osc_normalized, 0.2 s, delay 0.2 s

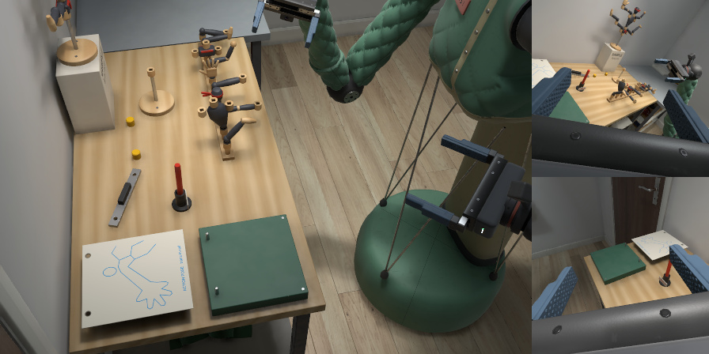R 586 -27 347, 43 87 -24, 90 -39 19, 110. L 470 478 418, 66 -75 -5, -71 -65 27, 110. Base. Camera 856 989 1071, -15 -64 -75, -98 22 1

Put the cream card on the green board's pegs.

[0.002, 0.000, -0.001, 0.000, 0.000, 0.000, -1.00, 0.123, -0.138, 0.121, -0.264, 0.055, -0.136, -1.00, 0.000, 0.000, 0.000]
